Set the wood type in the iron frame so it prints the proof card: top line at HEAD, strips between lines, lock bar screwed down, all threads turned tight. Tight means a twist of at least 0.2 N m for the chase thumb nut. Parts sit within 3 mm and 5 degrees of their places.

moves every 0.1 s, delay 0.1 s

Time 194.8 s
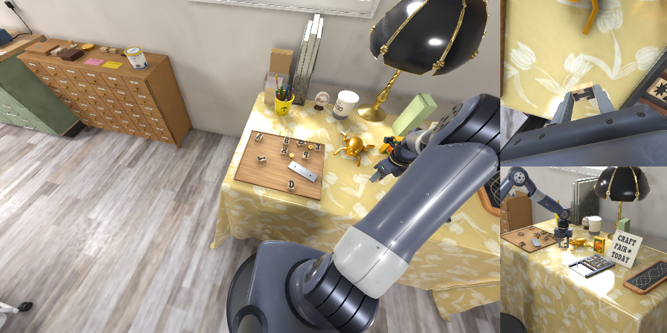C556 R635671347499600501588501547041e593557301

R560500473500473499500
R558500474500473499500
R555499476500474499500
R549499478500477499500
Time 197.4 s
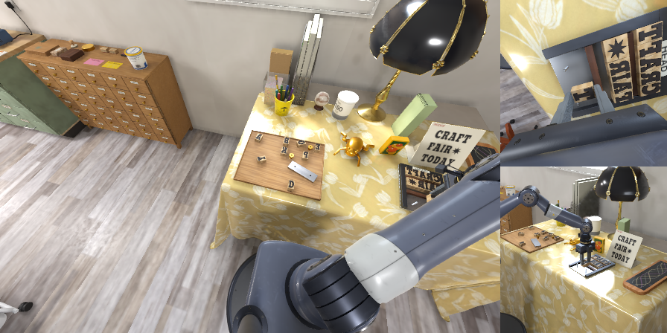C556 R679675328500600501538500593041e615576292

R499505500
R499509500
R499511500
R499511500
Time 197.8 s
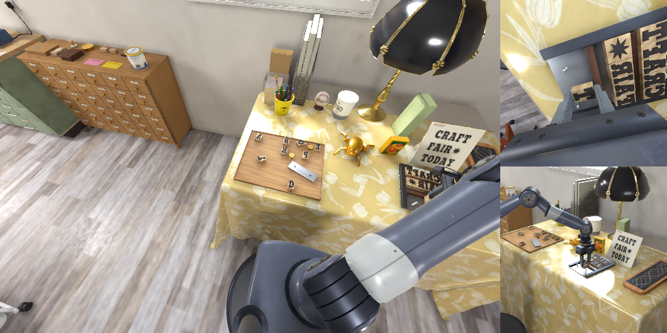C556 R679679328500600501538500593041e615577292

R500508501
R501504504
R502501507
R503500509
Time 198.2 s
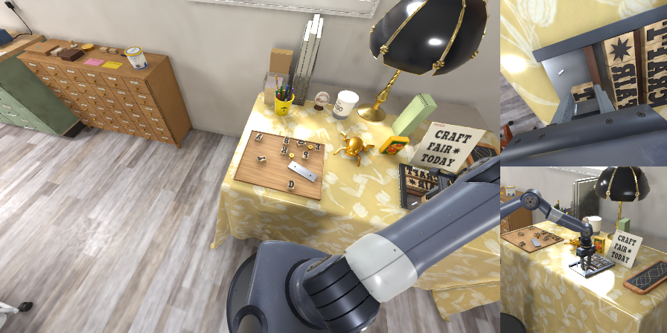C556 R680682330500600501538500593041e616581294

R503500509
R502499507
R501498504
R502499499
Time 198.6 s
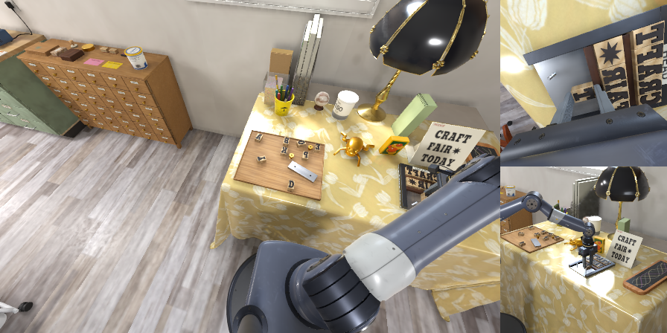C556 R681682333500600500538500593041e617584295

R504500496
R510500494
R515499492
R517499491
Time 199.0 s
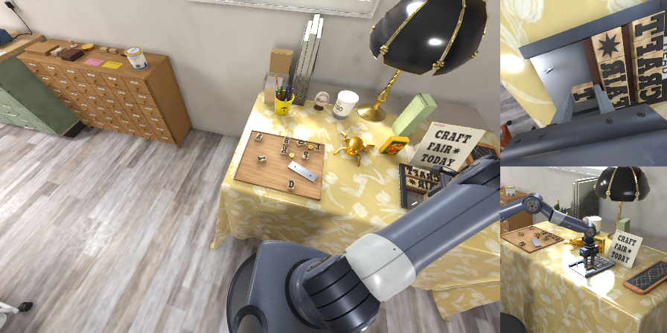C556 R685682331500600501538500593041e619587294

R516499492
R512499495
R507499497
R503499498
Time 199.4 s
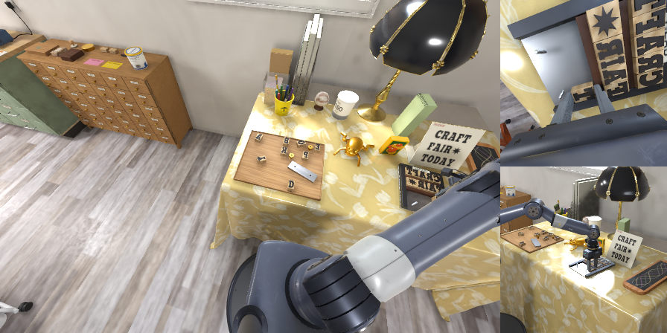C556 R691682329500600501538500593041e621593292

R502501499
hold
R501500500
R501500500
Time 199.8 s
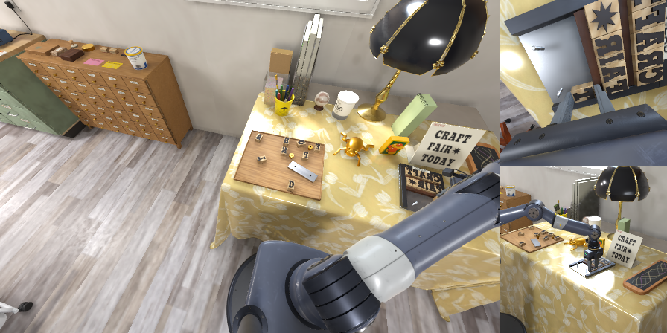C556 R692682329499600500538500593041e622594292

hold
hold
R500500500500500499510
R500499499500500499505
hold
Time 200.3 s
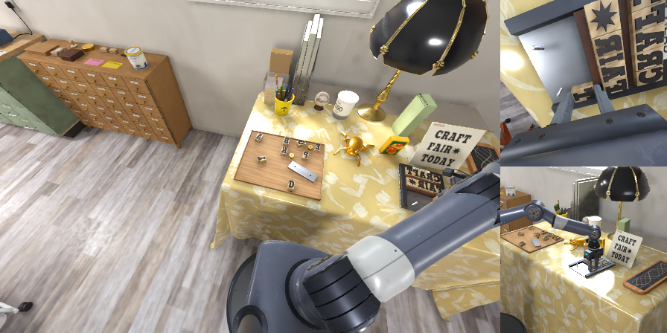C556 R692682329500600500538500593043e622594292

R499497500
R499493500
R499488500
R497484501
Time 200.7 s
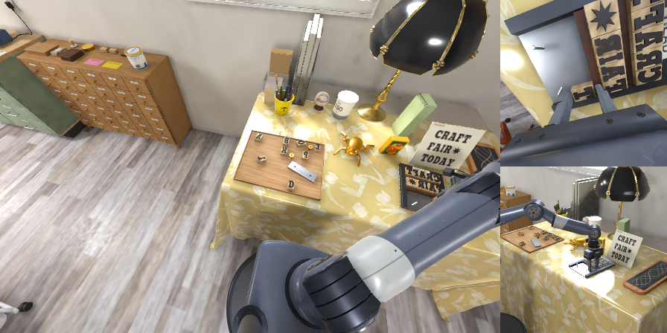C556 R692681329500600500538500593046e621593292

R493482503500501500508
R483487510500504500500
R471494517500506501500
R458498525500508500500
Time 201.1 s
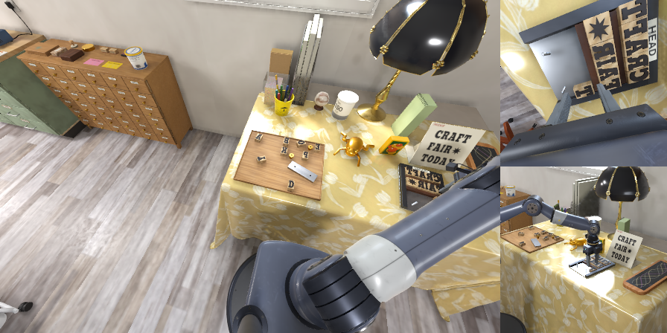C556 R687675332500600500542500591054e617584294

R450499531500510500500
R445499534500511500500
R444499534500512500500
R443499534500512501500
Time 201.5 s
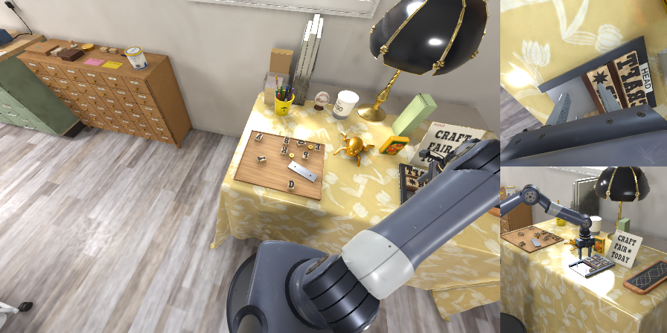C556 R665675345500600500555500584054e605572302

R443499534501511501500
R444499534501511500500
R444498534500511500500
R444499534500511501500
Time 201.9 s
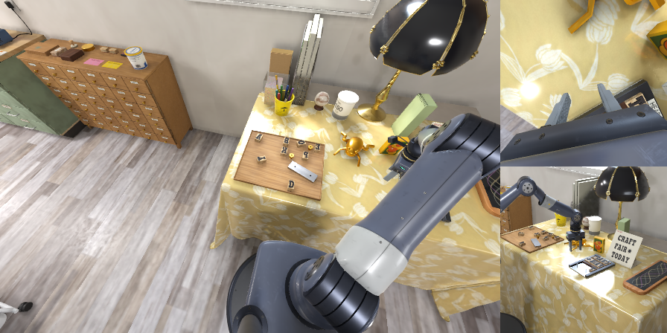C556 R640675361501600500569499573054e593566310

R443499534500512501500
R443499534500512501500
R443499534501511501500
R445499533501511500500
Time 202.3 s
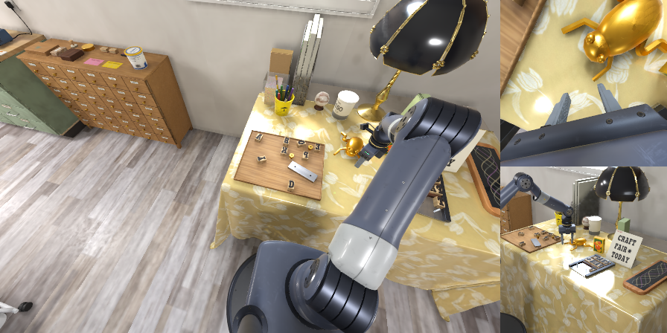C556 R618675374500600500579500561054e583565317

R445499533500512500500
R444499534500512501500
R445499533500511501500
R446499532500511501500
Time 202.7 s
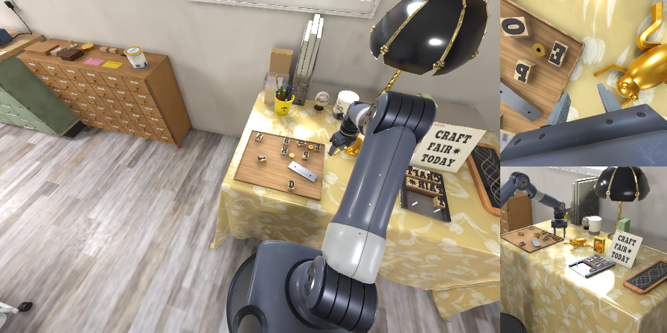C556 R594675389500600500589500546054e570567324

R449499530501510501500
R456499526501509500500
R463499521500507500500
R473499516500505501500
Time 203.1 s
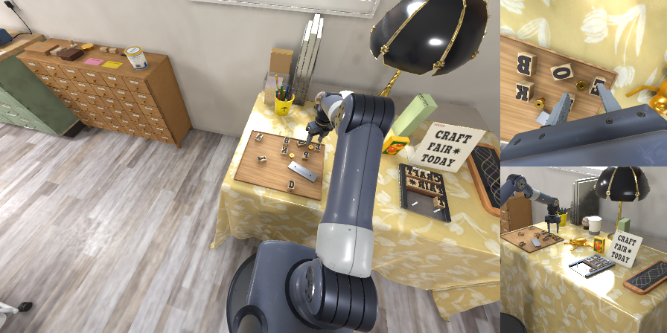C556 R572675402500600500595500531054e558573331

R483500510501504501500
R491502505
R496505502
R499506500500500500500
